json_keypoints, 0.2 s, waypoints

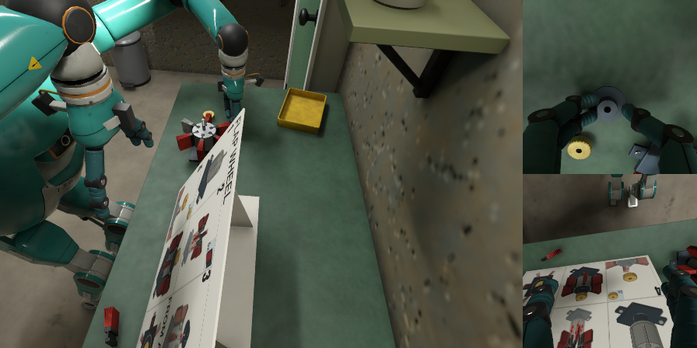R 411 -157 219, 0 0 -100, 0 100 0, 126, tips 0 -75 146, 12 74 147, -12 74 147. L 511 238 21, 0 0 -100, 39 -92 0, 29, tips 0 23 145, 12 -23 146, -12 -23 146. Base. Camera 644 -435 591, -4 64 -77, 99 13 6
{"right": {"points": [410.6, -157.0, 339.0, 410.5, -229.9, 218.9, 410.6, -83.8, 219.0], "thumb": [0.0, -74.9, 145.6], "index": [11.5, 73.6, 146.7], "middle": [-11.5, 73.6, 146.7]}, "left": {"points": [510.4, 238.1, 141.4, 520.1, 215.2, 21.5, 501.3, 260.2, 21.3], "thumb": [0.0, 23.0, 144.7], "index": [11.5, -22.6, 145.5], "middle": [-11.5, -23.0, 145.9]}, "base": [0.0, 0.0, 0.000]}

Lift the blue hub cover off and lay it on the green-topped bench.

{"right": {"points": [410.5, -157.0, 339.1, 410.4, -229.9, 219.0, 410.5, -83.8, 219.2]}, "left": {"points": [510.1, 238.2, 168.6, 520.6, 214.5, 48.8, 501.0, 260.8, 48.4], "thumb": [0.0, 22.9, 144.8], "index": [11.5, -23.0, 145.7], "middle": [-11.5, -23.9, 146.1]}, "base": [-0.6, -0.1, 0.000]}
